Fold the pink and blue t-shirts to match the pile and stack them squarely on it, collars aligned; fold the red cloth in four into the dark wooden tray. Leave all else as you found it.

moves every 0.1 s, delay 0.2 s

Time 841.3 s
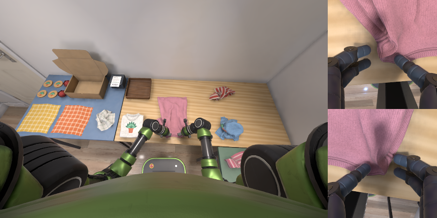C563 R538728314500599514596496526036t500473645i512526647m488525647e554653227 L497728314500599514597504475035t500527645i512474646m488474646e439654237 E500563

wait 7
R501496498500501501500 L499496499500499500500
R503491498500503501500 L497491499500497500500
R507484498500505501500 L494483498499495499500
R511479499500507501500 L490478498499493499500
R515475501500507501500 L487474498499493499500
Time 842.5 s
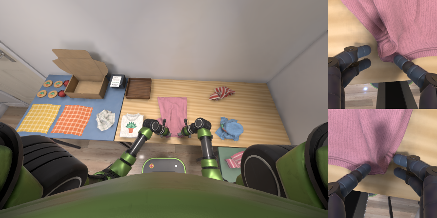C563 R539727314500599514597497525034t500474645i512525646m488525647e554653226 L497727314500599514597504476034t500526645i512475646m488475646e439654236 E500563

R517474503501507501500 L485473500499493499500
R519475504501506501500 L484474502499494499500
R521476505501506501500 L482475503499494500500
R523476505501506501500 L481476505499494500500
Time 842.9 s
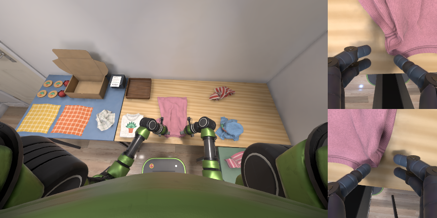C563 R543720314499599514598498518034t500474645i512525646m488525647e552652225 L494719314500599513598502483034t500526645i512475646m488475646e438654233 E500563

R525477506501506501500 L479476507498494500500
R526478507501506500500 L477478509498494499500
R528479508501506500500 L475479510498494500500
R530481509501506500500 L474481511499494500500
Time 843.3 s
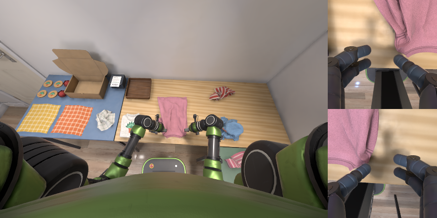C563 R550712316499599515599499511034t500474645i512525646m488525647e550652225 L488712315500599511599501489034t500526645i512475646m488475646e438653231 E500563

R532482510501506501500 L473482512499494500500
R529485510501505501500 L474486512499495500500
R525488509501504500500 L478489511499495500500
R517493506500503500500 L485493507
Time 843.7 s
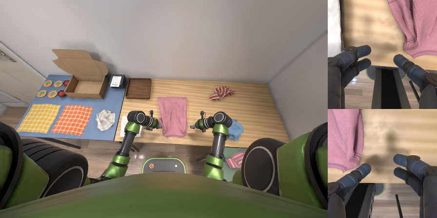C563 R559706319499599517600500505034t500474645i512525646m488525647e548653229 L480705319500600510600500496034t500526645i512475646m488475646e440654230 E500563

hold
hold
hold
L499500499
